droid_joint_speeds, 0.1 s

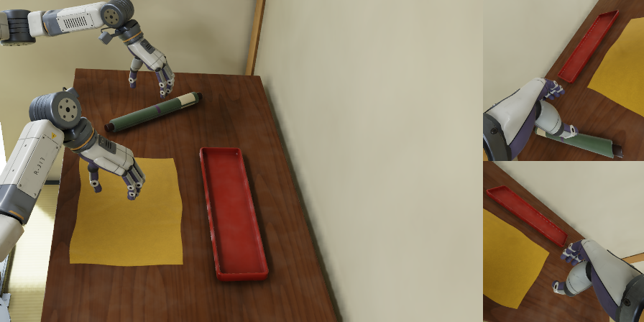R joints 65 45 -53 121 49 -98 59, 532 -175 234, 0 0 -100, 100 0 0, 51, tips 15 14 124, 21 80 126, 4 81 125, -12 80 122, -27 84 109. L joints 48 50 -31 93 65 -76 -2, 614 313 170, 0 0 -100, -89 45 0, 78, tips 15 -1 125, 21 -94 126, 4 -95 125, -12 -95 122, -28 -97 106. Torso joints 649. Base. Camera 553 -1137 1080, 19 77 -61, 98 -14 13

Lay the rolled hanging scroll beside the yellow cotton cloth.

[-0.40, 0.16, -0.13, 0.39, -0.32, 0.13, 0.26, 0.53, 0.000, 0.071, -0.010, 0.000, -0.035, -0.010, 0.000, 0.000, 0.000, 0.000, 0.000, 0.000, -0.003, -0.015, 0.002, 0.03, -0.02, 0.05, -0.75, 0.58, 0.03, -1.34, 0.26, 0.000, -0.116, 0.004, 0.000, 0.063, 0.005, 0.000, 0.028, 0.002, 0.000, 0.000, 0.000, 0.000, 0.000, 0.000, 0.000, 0.000, 0.000, 0.00]
